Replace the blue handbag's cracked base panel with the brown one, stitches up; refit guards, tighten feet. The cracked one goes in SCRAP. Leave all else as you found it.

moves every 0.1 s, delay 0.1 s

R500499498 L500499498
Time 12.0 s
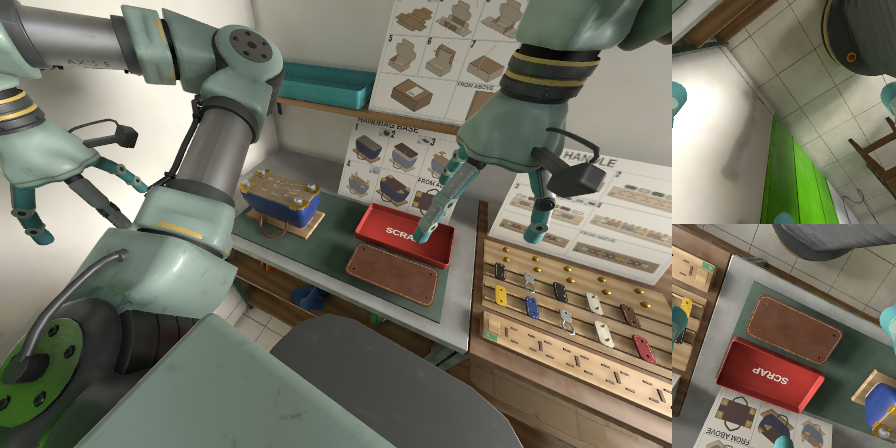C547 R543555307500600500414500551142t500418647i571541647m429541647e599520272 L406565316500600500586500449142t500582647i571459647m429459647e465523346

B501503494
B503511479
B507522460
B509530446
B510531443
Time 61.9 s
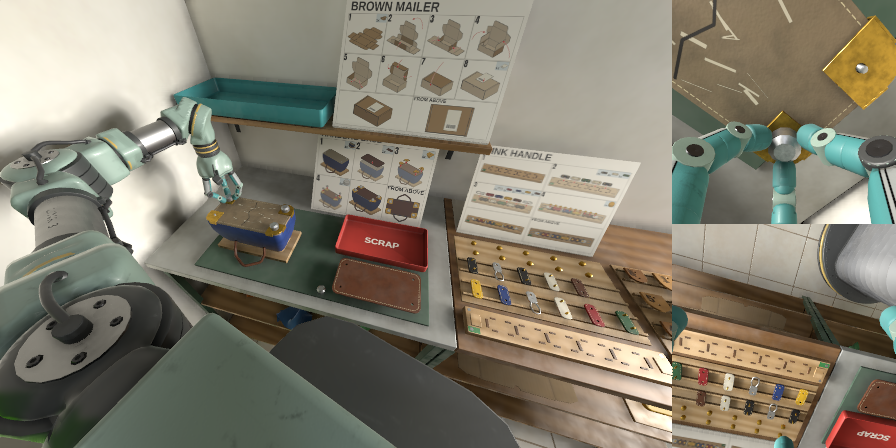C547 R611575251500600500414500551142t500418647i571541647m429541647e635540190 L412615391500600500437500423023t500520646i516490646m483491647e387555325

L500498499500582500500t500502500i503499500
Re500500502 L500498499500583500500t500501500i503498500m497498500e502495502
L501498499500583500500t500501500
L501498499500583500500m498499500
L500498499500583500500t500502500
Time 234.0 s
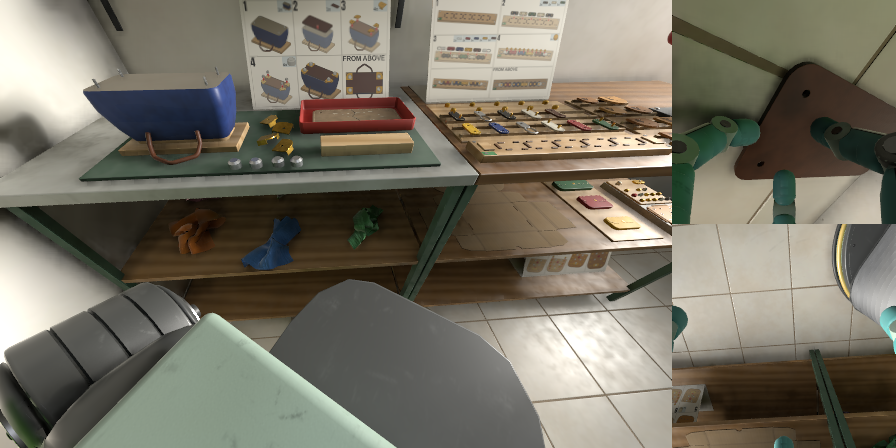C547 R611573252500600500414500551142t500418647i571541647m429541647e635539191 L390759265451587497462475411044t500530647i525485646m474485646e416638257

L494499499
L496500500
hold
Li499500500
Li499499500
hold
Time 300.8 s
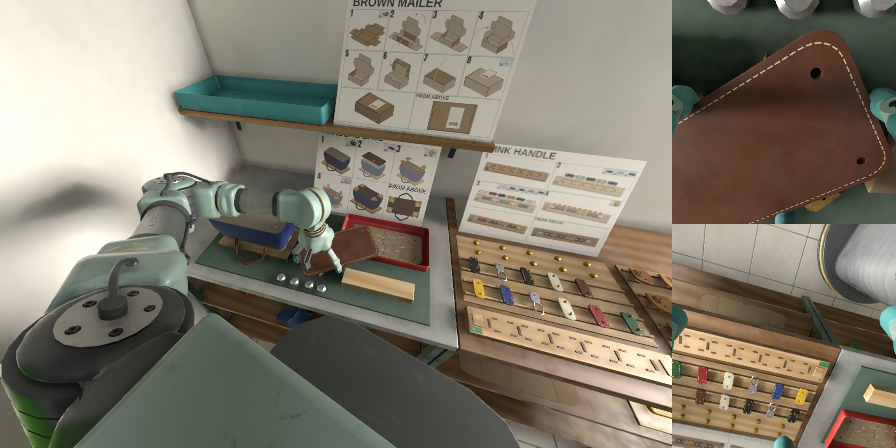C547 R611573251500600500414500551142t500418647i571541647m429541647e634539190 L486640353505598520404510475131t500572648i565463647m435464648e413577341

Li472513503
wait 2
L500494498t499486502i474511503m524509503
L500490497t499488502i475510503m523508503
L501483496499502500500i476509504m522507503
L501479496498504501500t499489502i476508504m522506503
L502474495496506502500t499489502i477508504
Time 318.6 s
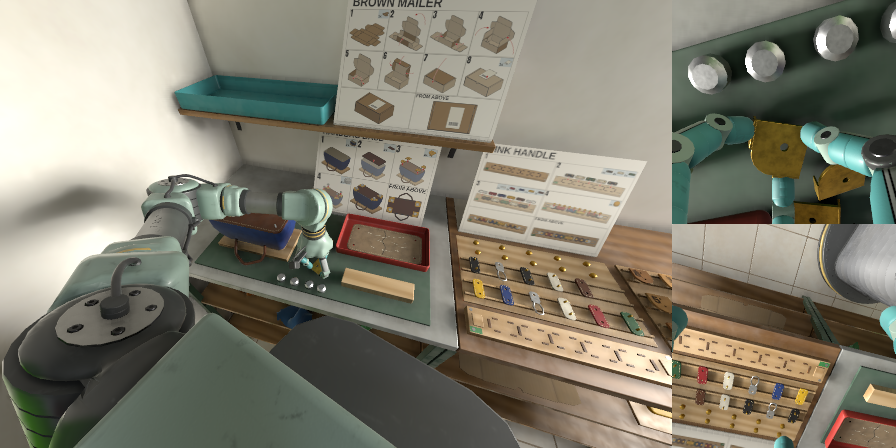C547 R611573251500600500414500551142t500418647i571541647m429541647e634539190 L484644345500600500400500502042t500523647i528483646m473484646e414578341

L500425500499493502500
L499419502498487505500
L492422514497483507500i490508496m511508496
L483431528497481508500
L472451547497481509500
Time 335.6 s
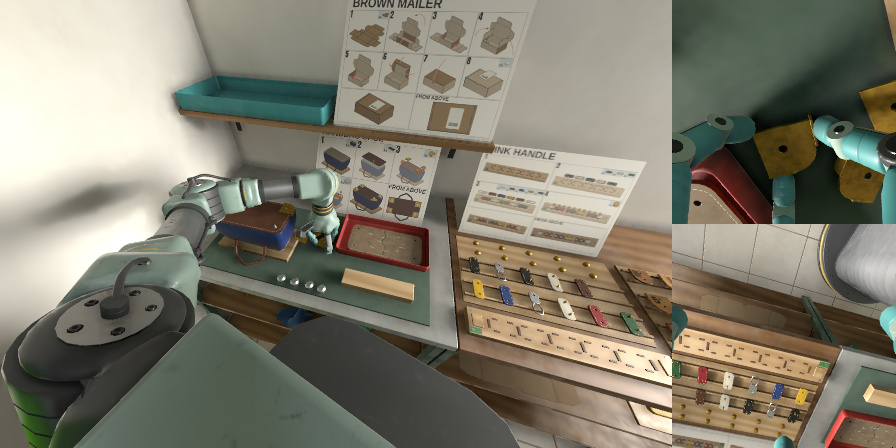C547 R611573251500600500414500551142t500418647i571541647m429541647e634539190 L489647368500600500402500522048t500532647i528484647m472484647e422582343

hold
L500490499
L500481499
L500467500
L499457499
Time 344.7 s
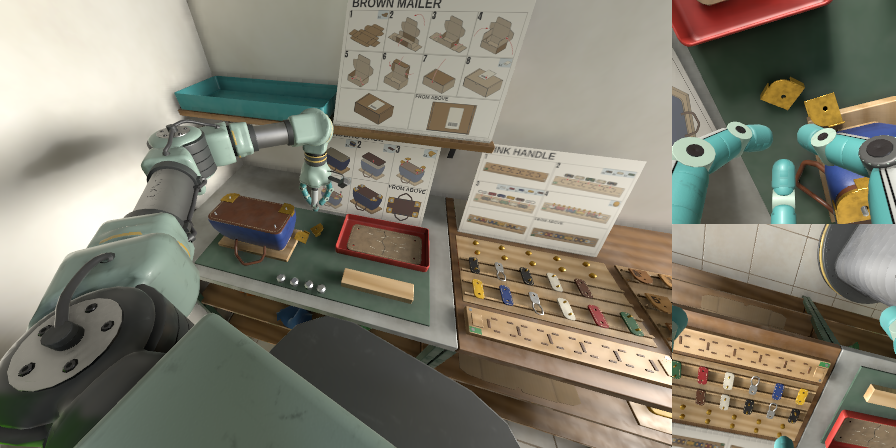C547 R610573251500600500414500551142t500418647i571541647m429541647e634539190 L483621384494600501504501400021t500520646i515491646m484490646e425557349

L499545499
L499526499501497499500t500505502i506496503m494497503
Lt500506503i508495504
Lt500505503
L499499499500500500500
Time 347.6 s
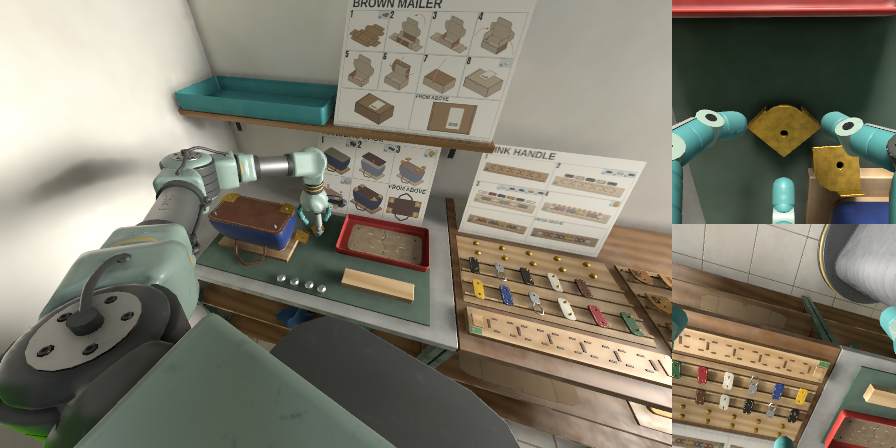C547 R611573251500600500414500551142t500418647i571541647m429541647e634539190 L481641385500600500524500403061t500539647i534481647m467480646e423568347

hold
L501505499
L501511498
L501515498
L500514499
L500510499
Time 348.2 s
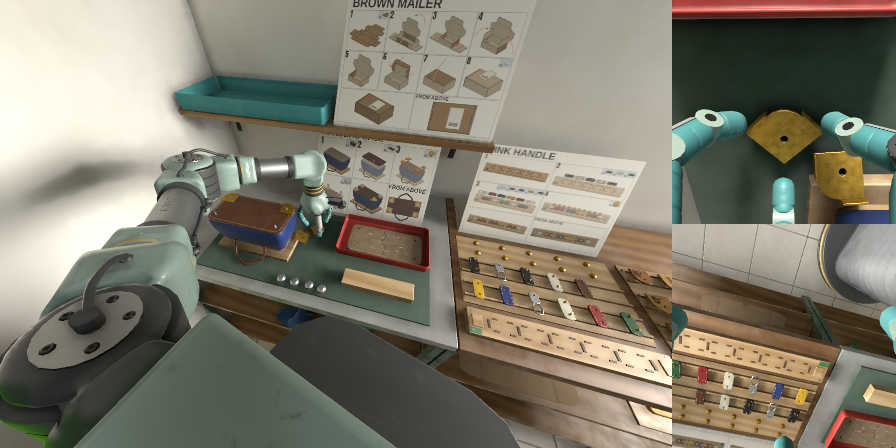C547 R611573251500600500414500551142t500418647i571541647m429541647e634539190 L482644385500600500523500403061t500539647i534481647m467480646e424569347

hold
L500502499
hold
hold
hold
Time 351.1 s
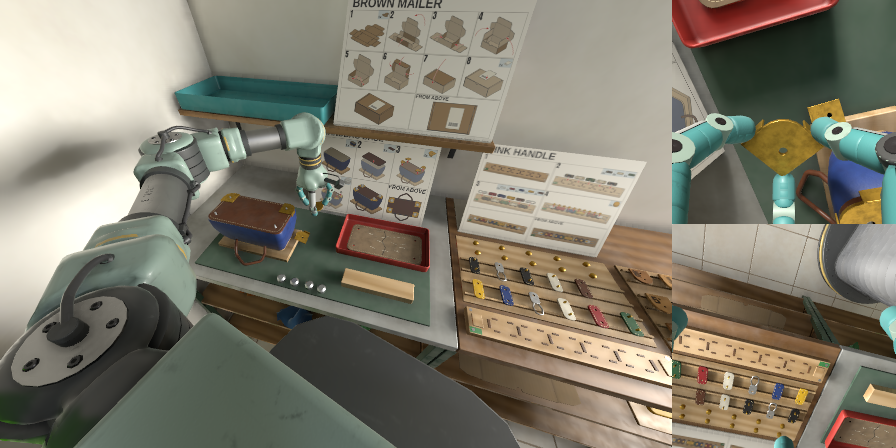C547 R611573251500600500414500551142t500418647i571541647m429541647e634539190 L481618384501600501493501400047t500531646i528484646m472484646e420557347

L462467491502542499500
L452480489502542499500
L447490488502542499500
L444496488503543499500
L444498488503543499500
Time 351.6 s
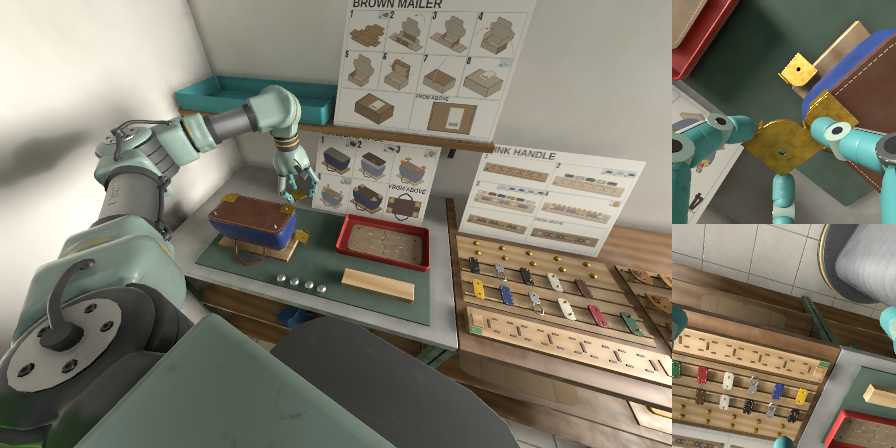C547 R611573251500600500414500551142t500418647i571541647m429541647e634540190 L468605382504600502440504420047t500531646i528484646m472484646e407554341

L444498488503543499500
L445498488503542500500
L445499487503542500500
L445499487504542500500
L444499487504543500500
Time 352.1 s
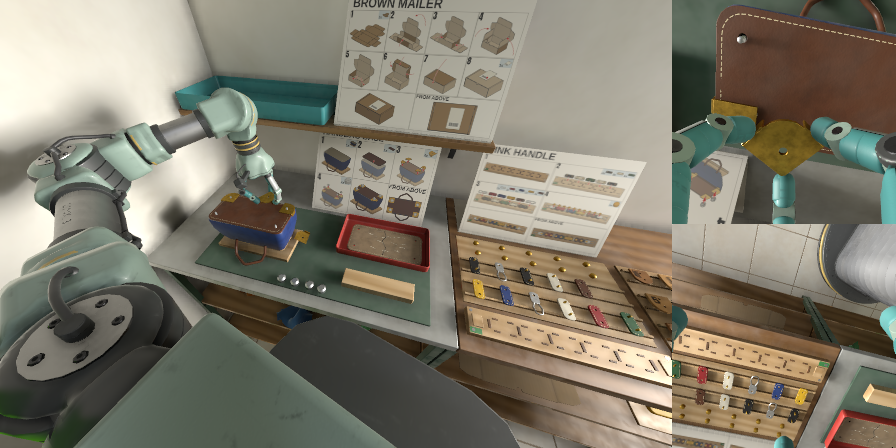C547 R611573251500600500414500551142t500418647i571541647m429541647e635540190 L446605378507600503406508466047t500531646i528484646m472484646e390555328

L444498488505543500500
L444498488505543500500
L446499488505541500500
L454505489504538501500
L464511491504532501500
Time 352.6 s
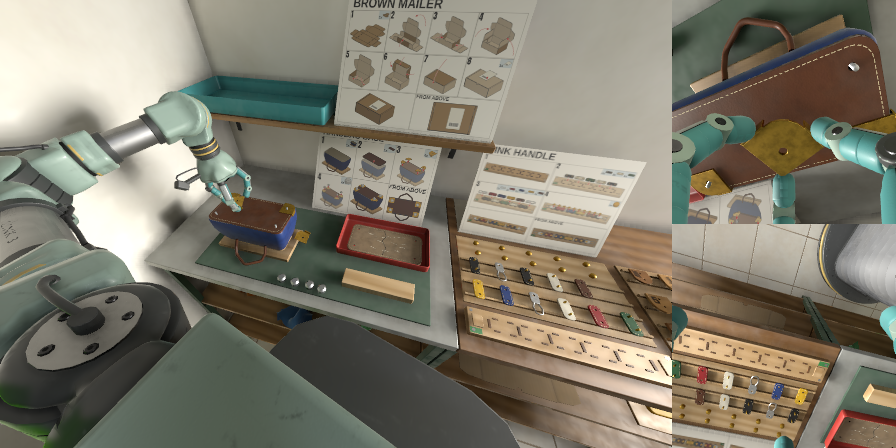C547 R611573251500600500414500551142t500418647i571541647m429541647e635540190 L424605374510599505403509522047t500531646i528484646m472484646e377553314

L479511494503522501500
hold
hold
L499499499
L500498499500501500500
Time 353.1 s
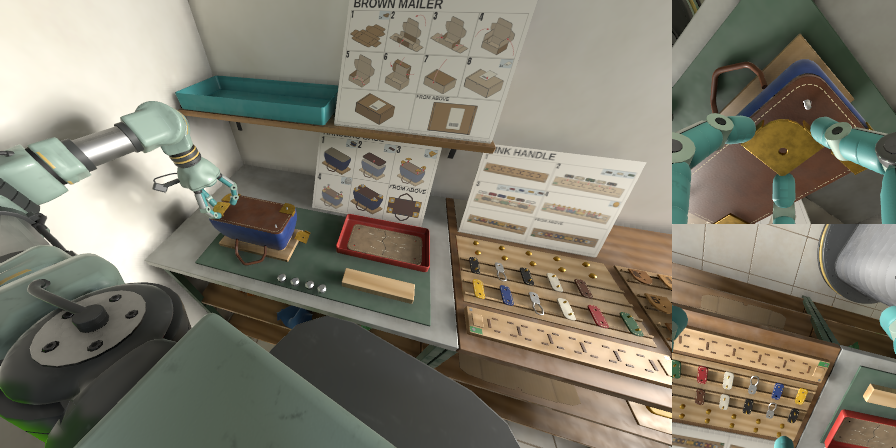C547 R611573251500600500414500551142t500418647i571541647m429541647e635540190 L415608372511599505414507550047t500531646i528484646m472484646e374551307

hold
Li490504497m510505497
hold
L496499499
L489501500500499501500
L482504501500498502500
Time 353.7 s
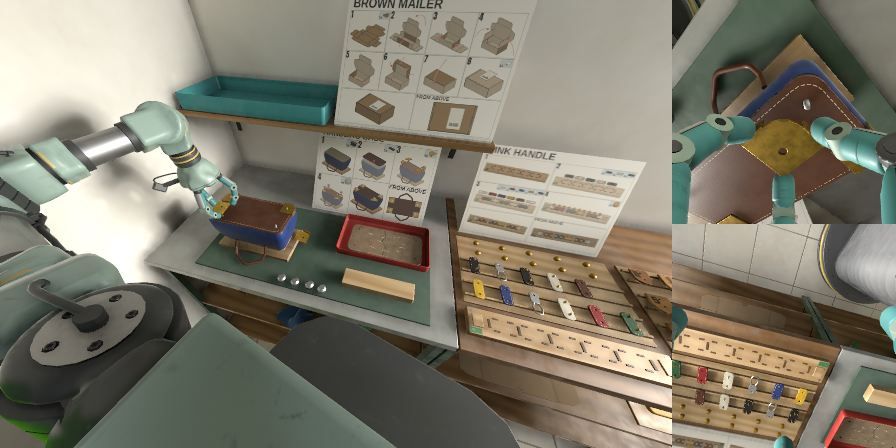C547 R611573251500600500414500551142t500418647i571541647m429541647e635540190 L415608372511599505414507551047t500531646i527484646m472483646e373551307

L478508502500497503500
L480511502
L487512500
L493511499
L498510499
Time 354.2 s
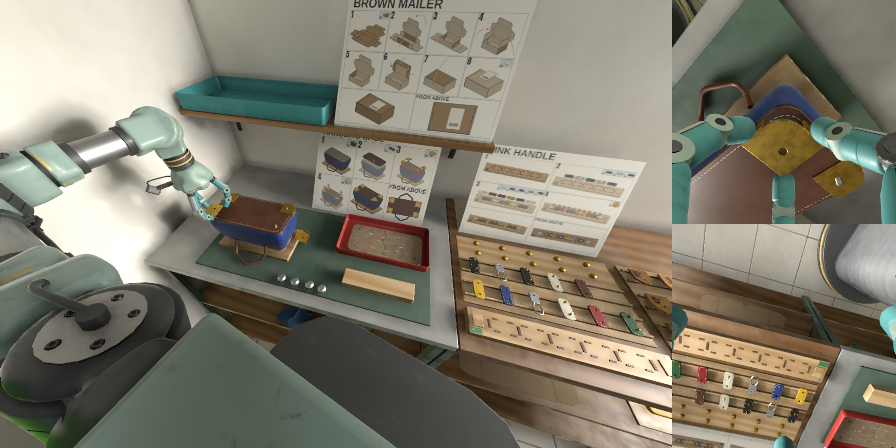C547 R611573251500600500414500551142t500418647i571541647m429541647e635540190 L408612373508600505413505548047t500531646i527484646m472483646e373551306

L500507499
hold
hold
hold
hold
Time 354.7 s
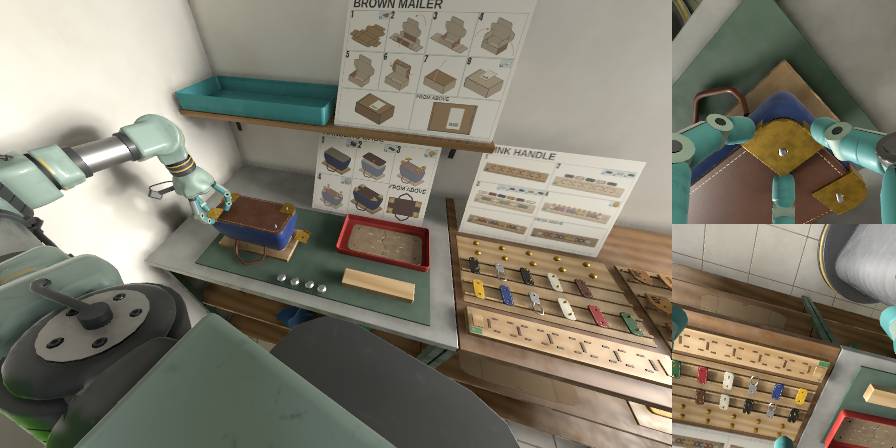C547 R611573251500600500414500551142t500418647i571541647m429541647e635540190 L407615373508600505413504548047t500531646i527484646m472483646e373551306

Lt500497499i495502499m505503499
Lt500499500i500500501m501500500
Lt500502500i501499500m499499500
Lt500503500i502499500m498499500
Lt500504500i503498499m497498500
Lt500506500i505497500m495497500
Li504498500m496498500
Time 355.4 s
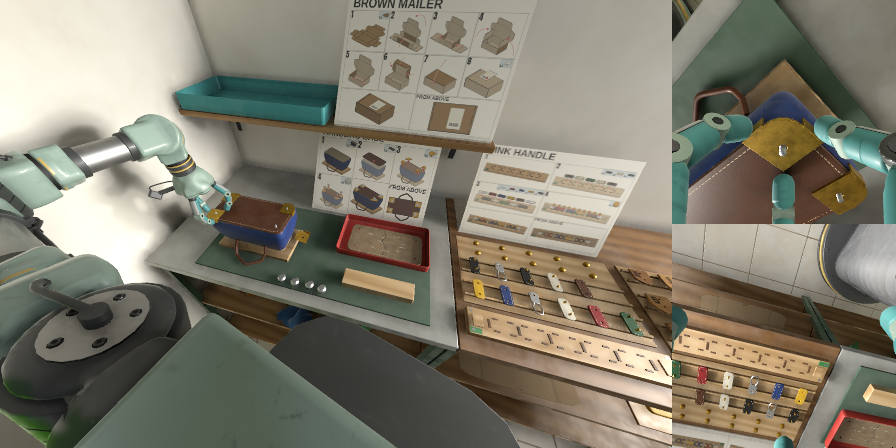C547 R611573251500600500414500551142t500418647i571541647m429541647e635540190 L407615373508600505413504548053t500534647i530482647m470482647e373551306

Lm498499500
hold
Lt500501500
L500498499
L500496499
L501488499t500495500i496503500m504503500
L503475499
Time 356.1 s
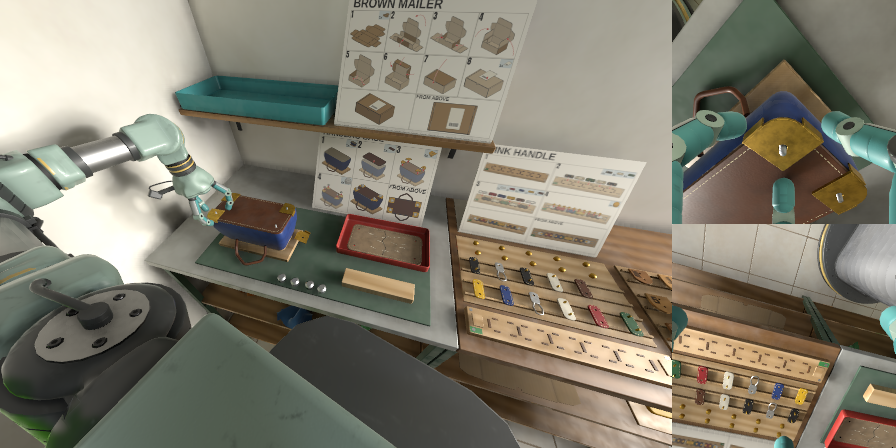C547 R611573251500600500414500551142t500418647i571541647m429541647e635540190 L407615373508600505413504548062t500539647i533480647m466480647e373551306

L516469498500495502500t500495500i496503500m504503500
L538471497500486504500t500495500i495503500m504502500
L560480496500477507500t500495500m504502500
L576489496501471509500t500495500i495502500m504502500
L582495496502468509500t500495500i495502500m504502500
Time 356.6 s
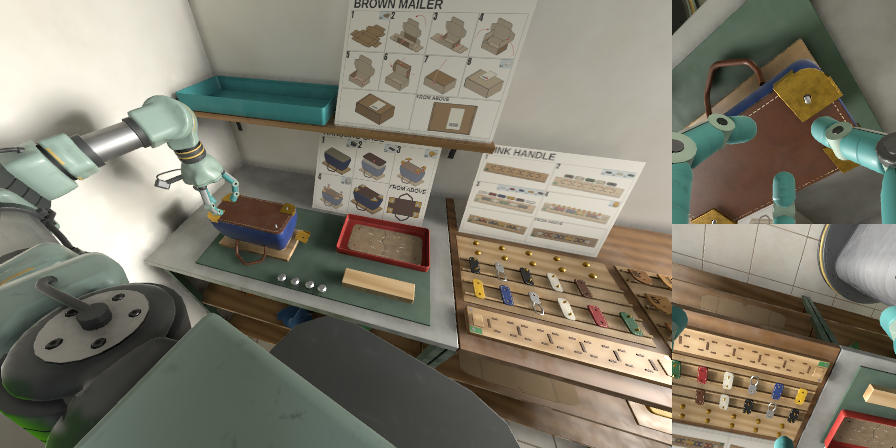C547 R611573252500600500414500551142t500418647i571541647m429541647e635540191 L419606372502600506406500535046t500530647i527485647m473484647e375551310

L584498496503467509500t500495500i495503500m504502500e550514559
L584498496504467509500t500495500i496503500m504502500e558509560
L584498496505467509500t500495500i496503500m504502500e567501560
L584498495506467509500t500495500i495503500m504502500
L583498496507467509500t500495500i495503500m504503500
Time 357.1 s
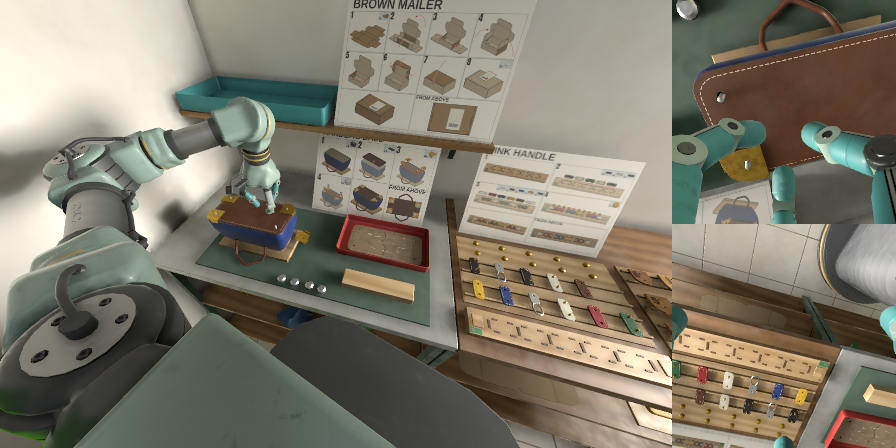C547 R611574251500600500414500551142t500418647i571541647m429541647e635539190 L451606371487599508401487492031t500523647i520488647m478487647e394557332

L581503497508467509500t500495500i495503500m504503500
L576513499510467509500t500495500i495503500m504503500
L557530503511468508500t500495500i495503500m504502500
L530550508512468508500t500495500i495503500m504502500
L503565511511473507500t500495500i495503500m504502500e526535506
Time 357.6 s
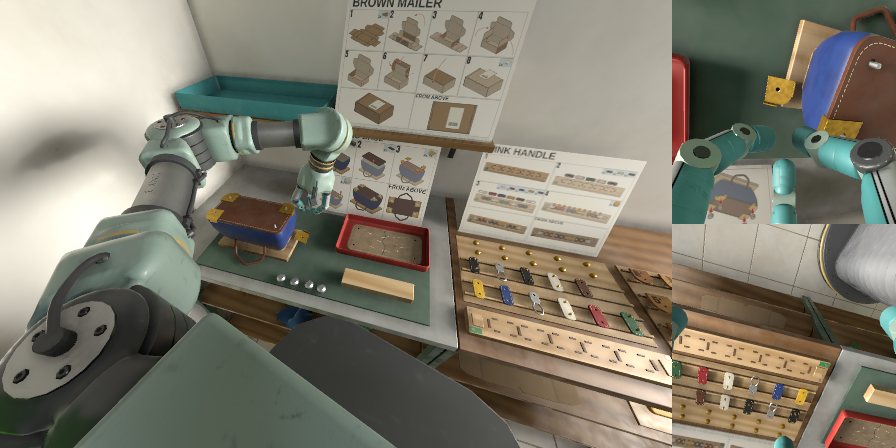C547 R611573251500600500414500551142t500418647i571541647m429541647e634539190 L480610371470595510416479449016t500515647i513493647m484491647e426552349

L484572512508479505500t500495500i495503500m504502500e507547499
L478567510505487503500t500495500i495503500m505503500
L478556507t500495500i495503499m505503500
L483540504502498500500t500495500i495503499m505503500
L490522502m505503500
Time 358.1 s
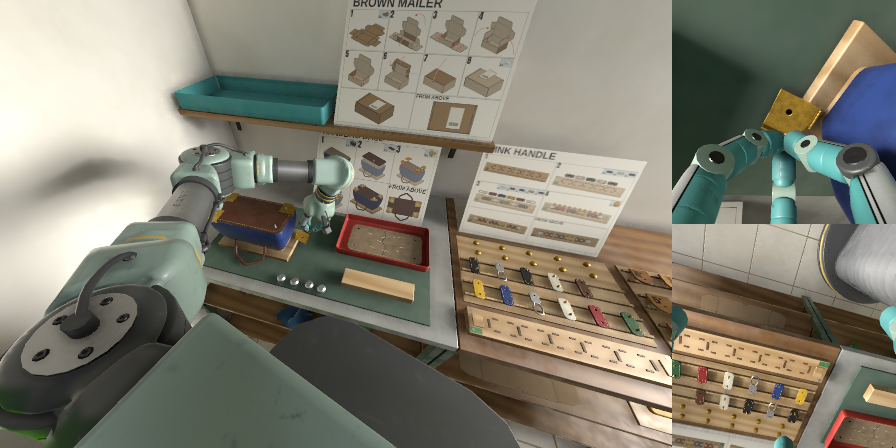C547 R611573251500600500414500551142t500418647i571541647m429541647e634539190 L475636375462592510432480429002t500508647i507496647m490494647e432566350

L495509500i497502499m505503499
Lt500497498i496503498m503502498
Lt500494497i493505496m506503497
Lm505503497
L499499500
L497504500
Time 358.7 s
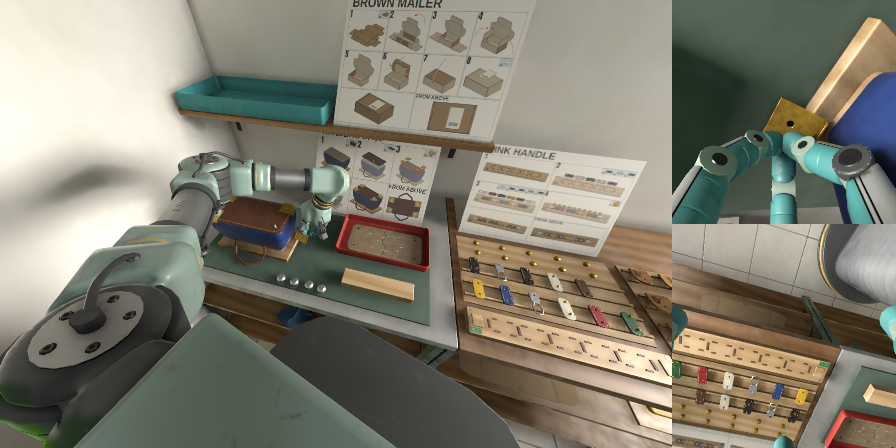C547 R611573251500600500414500551142t500418647i571541647m429541647e634539190 L474640375463592511432481429000t500506647i506496648m493496647e430570349

L495508500
L494511500
L494511500i494504496
hold
Lt500495497
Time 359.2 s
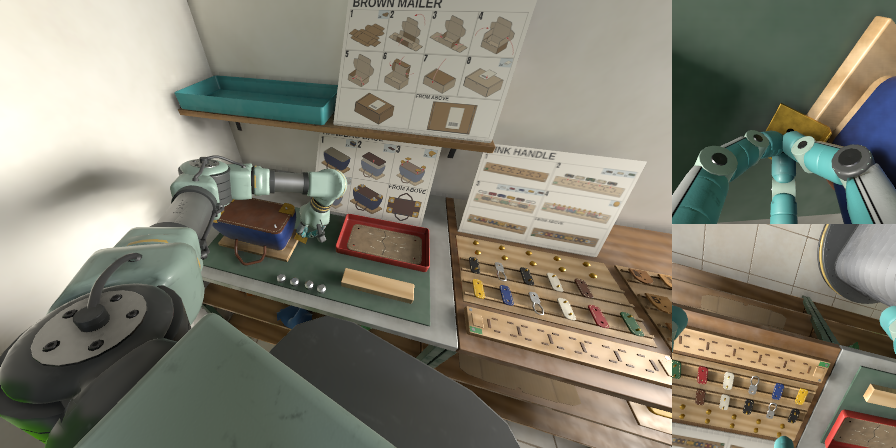C547 R611573251500600500414500551142t500418647i571541647m429541647e634539190 L472644376463592511432481429000t500506647i506496648m493496647e429573348

L499500499
L499500499t500493497i491506495m508505496
Lt500495498i494504497m505503497
hold
Lt500494497i492506495m506504496
Lt500493497i491506495
L499500500i490507494m508505495
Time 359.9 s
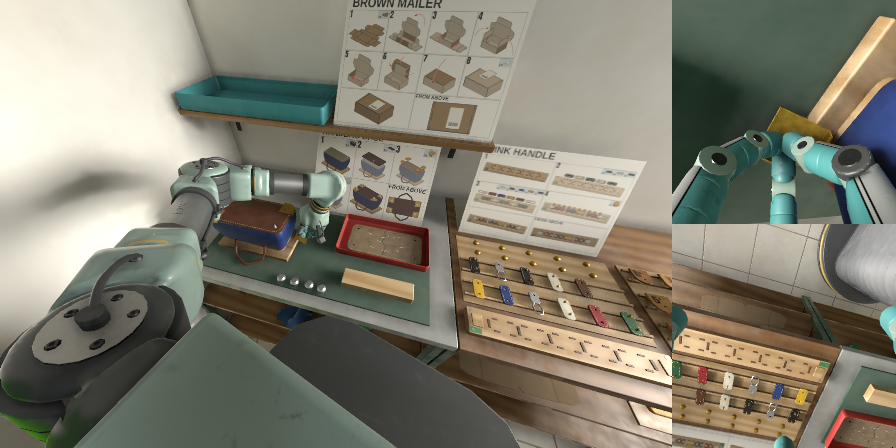C547 R611573251500600500414500551142t500418647i571541647m429541647e634539190 L472644376463592511432481429000t500506647i506496648m493496647e429573348

L500501501500500499500t500492496i490507494m509505495
L502501502499500498500t500491495i489508493m510506494
L503501502499500497500t500490495i488508493
L504501503499500496500
L504501503499500496500
L504501504499500496500i488508492
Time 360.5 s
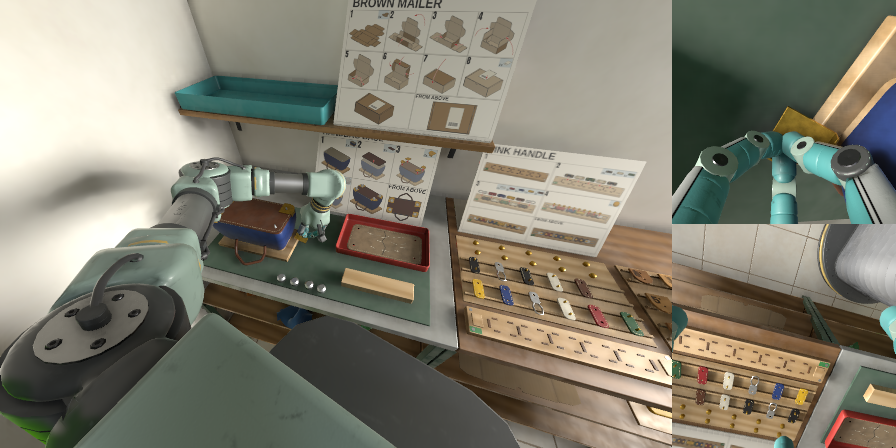C547 R611573251500600500414500551142t500418647i571541647m429541647e634539190 L473645377465593510432482429000t500506647i505496648m493496647e429573348

L504501503499500496500
L504501503499500495500
L503501503499500494500
L501501504498500492500
L500501504497500489500
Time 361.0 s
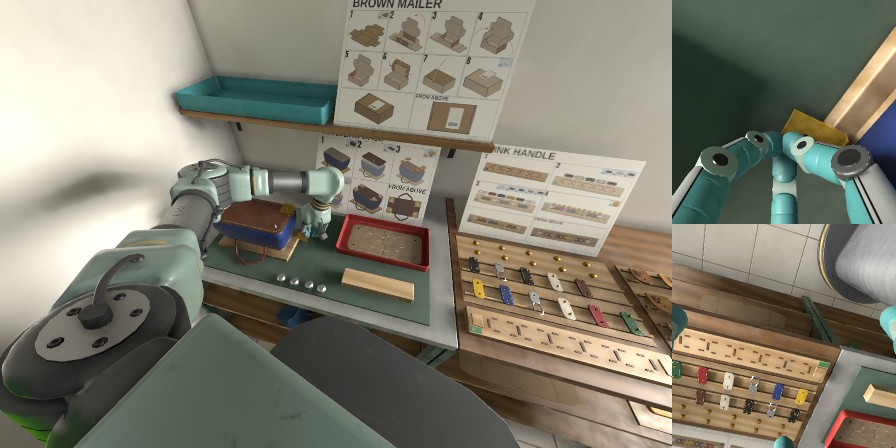C547 R611573251500600500414500551142t500418647i571541647m429541647e634539190 L475645378471595508431485430000t500506647i505496648m493497646e428574348

L499501503496500486500
L499501503496500484500
L500501504496500485500
L502501504
L503500505
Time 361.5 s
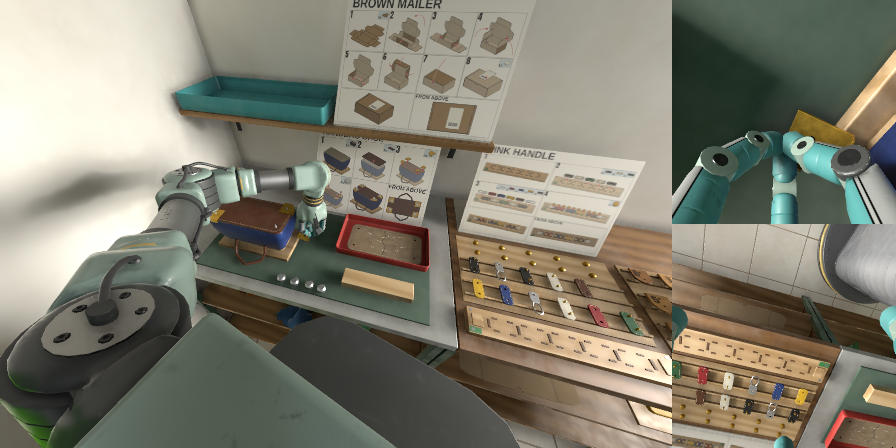C547 R611573251500600500414500551142t500418647i571541647m429541647e635539191 L476645379490599503429495430000t500506647i505496648m494497646e421575345

L505500504
L504500503
hold
Lt500491495i490507493m508505495
Lt500494497i493505496m506503497
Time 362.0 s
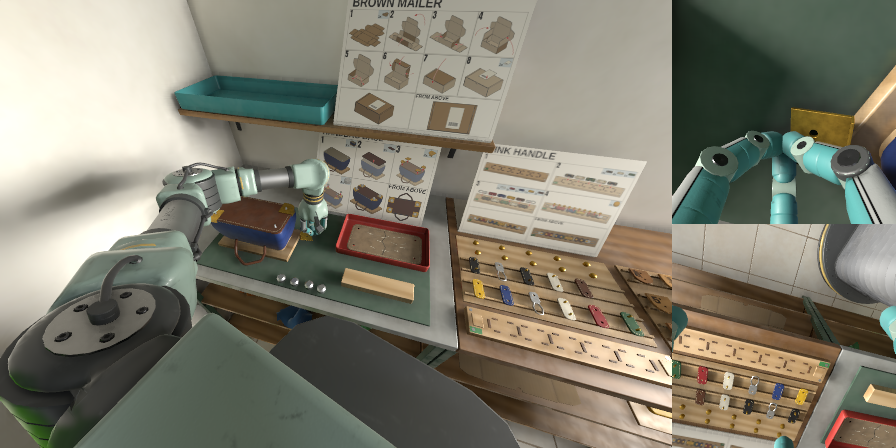C547 R611573251500600500414500551142t500418647i571541647m429541647e634539190 L478646380491600502429495430000t500506647i505496648m493496646e422576345

Lt500495497i494505496m505502497
Lt500494497i492506496m506503497
Lt500493497i492506495
L500496499m507504496
L500492499i491506494
L502487499t500500498i498503497m501501498
L504482498t500513500i510496499m491495500
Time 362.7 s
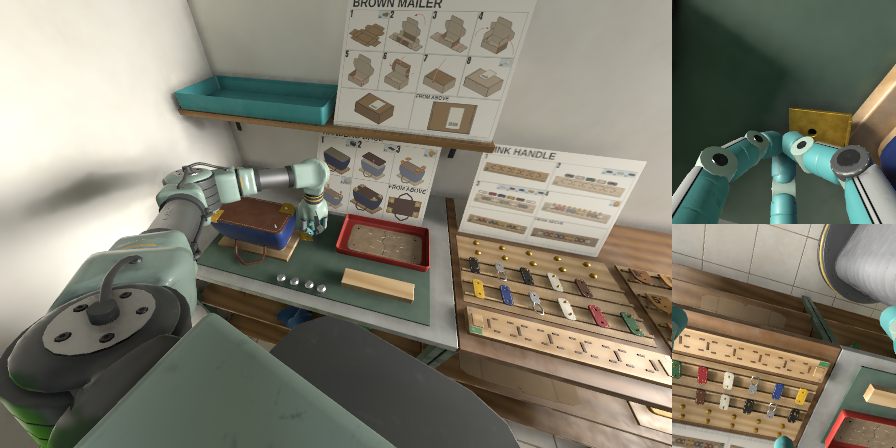C547 R611573251500600500414500551142t500418647i571541647m429541647e634539190 L478645380491600502429495430000t500506648i506495648m493496647e422575345

L509479497t500521499i518491499m484491500
L512479496t500519500i517490500m484491501
L510484496
Lm495497500
Li502499500
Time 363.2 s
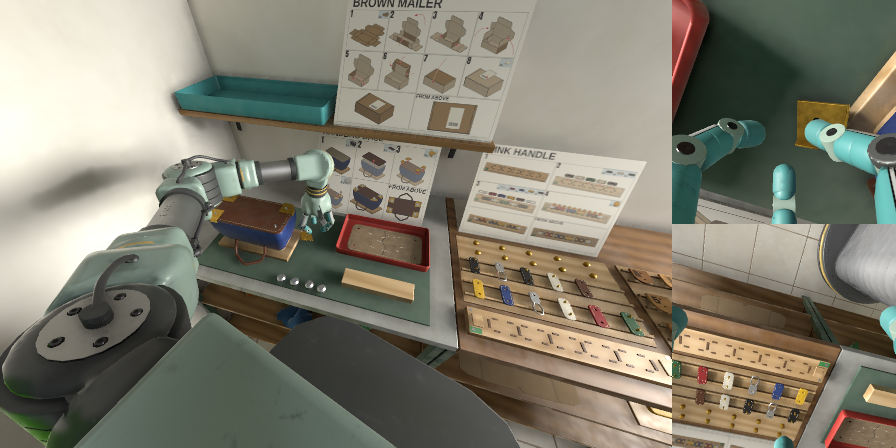C547 R611573251500600500414500551142t500418647i571541647m429541647e634539190 L481638379491600503428495430037t500527647i522487647m477487647e423572346

L500498499
hold
hold
L497501506499500507500t500494500i496503500m504502500
L494503512499500515500
L491505518498499522500t500494500i495503500m504502500
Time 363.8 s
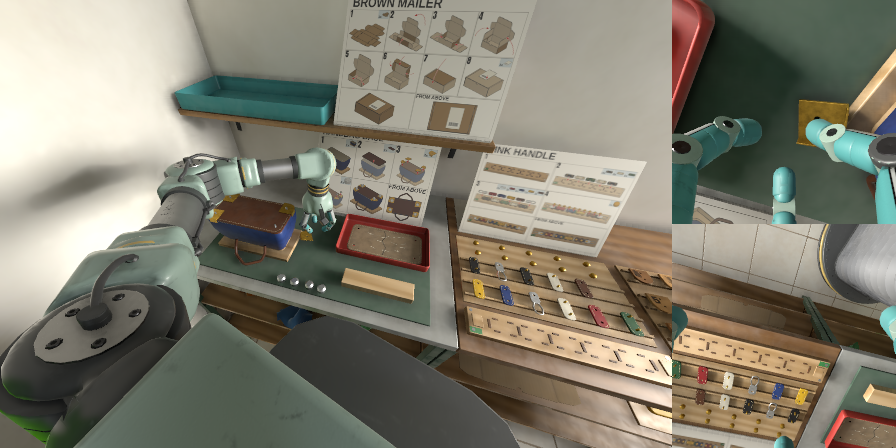C547 R611573251500600500414500551142t500418647i571541647m429541647e635539190 L481638380488599502429493430036t500525647i523487647m477487647e424571347

L490505520497499525500t500494500i495503500m504502500
L490505521497499525500t500494500i495502500m504502500
L490504520497500524500t500494500i495503500m504502500
L492502514499500517500t500494500i495503500m504502500
Lt500494500i495503500m504502500
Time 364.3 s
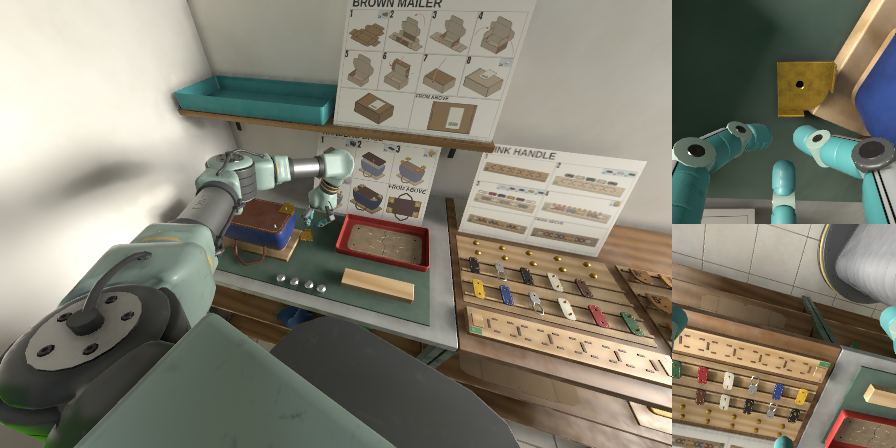C547 R611573251500600500414500551142t500418647i571541647m429541647e634539190 L477640387457590498436468430020t500516647i516491647m483490647e442571351

Lt500494500i495503500m504503500
Lt500494500i495503500m504503500
L499499499500500500500t500494500i495503500m505503500
Lt500495500i495503500m505502500
Li494503500m505502500
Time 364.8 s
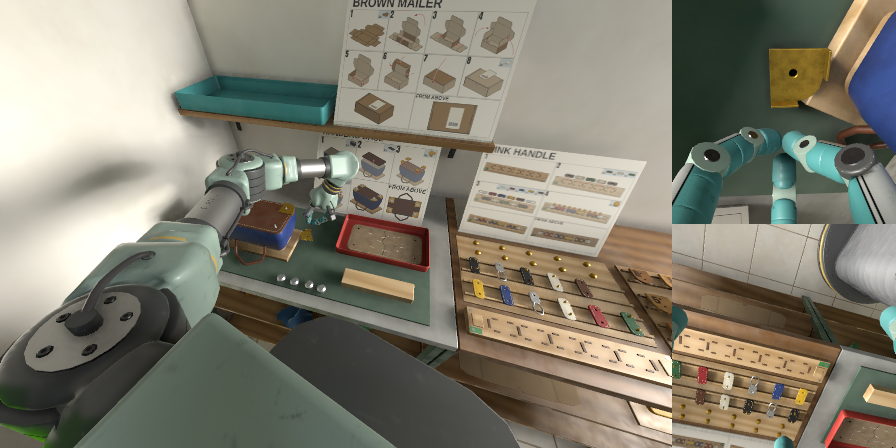C547 R611573251500600500414500551142t500418647i571541647m429541647e634539190 L476640389453588498437465430004t500507647i509495647m489494647e447571351

Li495503499m505503500
L497502498t500498499m505503500
L493507497t500497498i495503497m502502498
L489513496t500495497i493504496m504503497
L488515495t500494497m504503497
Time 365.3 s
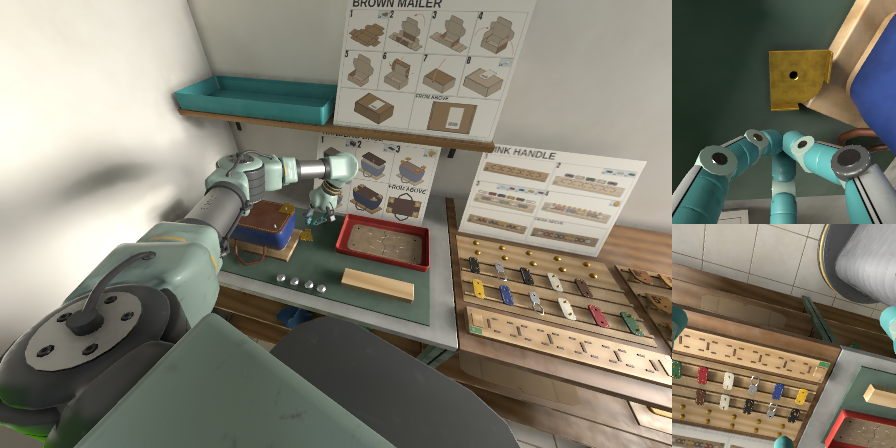C547 R610573251500600500414500551142t500418647i571541647m429541647e634539190 L475642388453588498437465430000t500506647i506496648m492496647e446572351

L490513494i493505496m505503497
L495507493501500498500
L499502491502500495500i493505496
L502499489503501492500
L502499488503501489500i493504496
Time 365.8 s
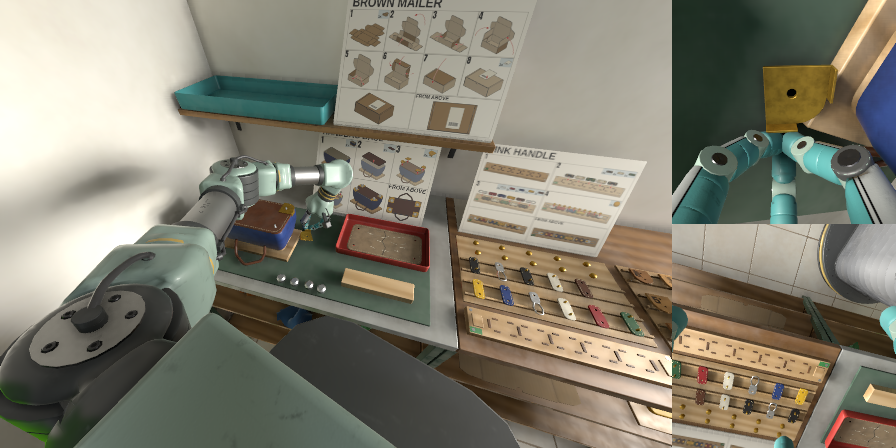C547 R611573251500600500414500551142t500418647i571541647m429541647e634539190 L473646386455589499436467430000t500506647i506496648m492496647e443574350

L503499486503501487500t500495497
L503499486502500486500
L503499485502500485500
L503499484503500486500t500494497i492505495m507504496
L503499483503501487500t500490495i487508492m511507493
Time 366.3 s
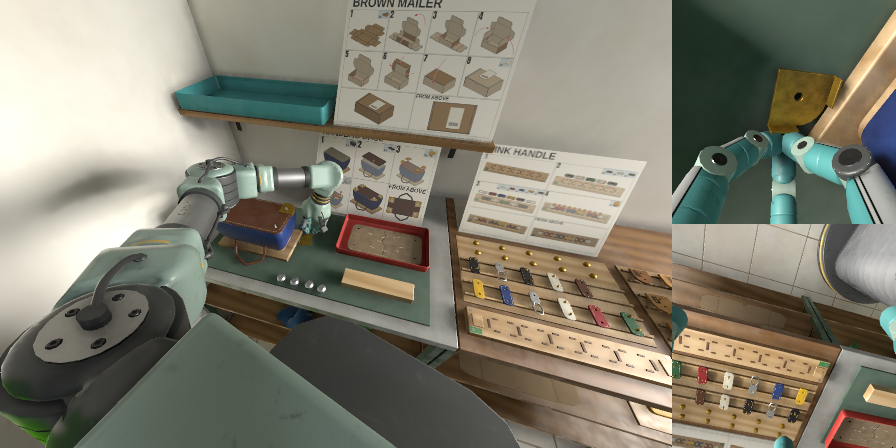C547 R611573251500600500414500551142t500418647i571541647m429541647e634539190 L475646381471596503431481430000t500506647i506496648m492496647e432574348

L504499483503501489500t500487493i484510489m515508491
L504499483501500491500i484511489m514508491
L504499482499500493500
L504499483499500495500
L504499483499500496500t500491495i487508492m510506494
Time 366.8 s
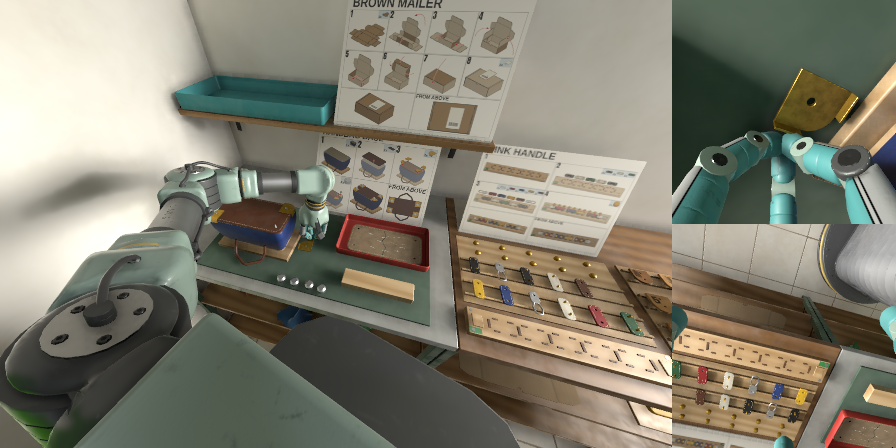C547 R611573251500600500414500551142t500418647i571541647m429541647e634539190 L477646374485599505429492430000t500505647i505496648m493496646e422575345

L504499484t500496498i494504497m504502498
L503499485t500497498
L503499487m504502498
L501497491i494504496
L500495496
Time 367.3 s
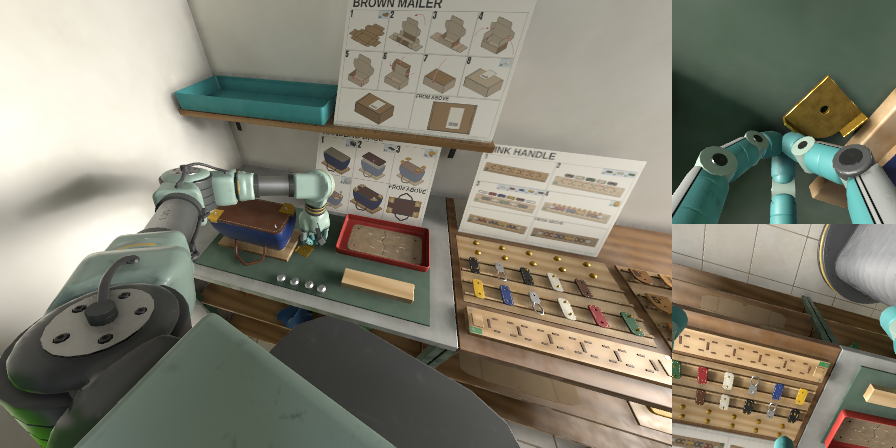C547 R611573251500600500414500551142t500418647i571541647m429541647e634539190 L478646369487599504429494430000t500506647i506495648m493495647e420575345

L500489500499500497500
L502483501498500492500i494503497
L504478500497500490500t500500499i498501498m501500499
L505476498t500516501i512493501m488493501
L505479498t500528500i527484500m475485500
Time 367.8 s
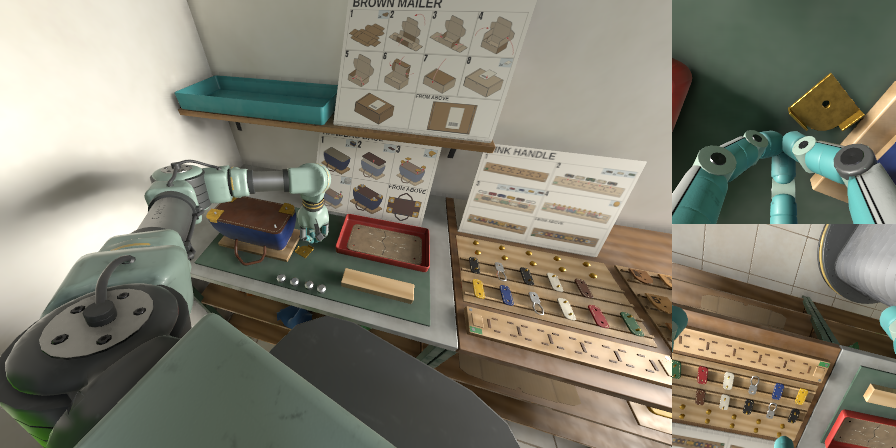C547 R611573251500600500414500551142t500418647i571541647m429541647e634539190 L480641369494600502429497430001t500508647i507495647m492495647e418573344

Lt500531500i530482500m472484500
Lt500523499i522488499
L500497499
hold
hold
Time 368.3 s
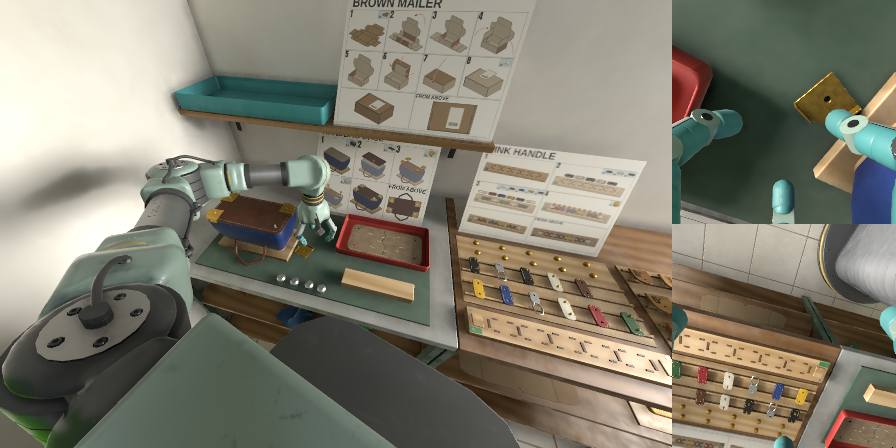C547 R611573251500600500414500551142t500418647i571541647m429541647e634539190 L481637369496600501429498430069t500543647i537478647m464479647e417571344

hold
Lt500499500i500501499
L499497496
L499493490
L499491482496495497500
L498493476489487493500
L497496473484482490500
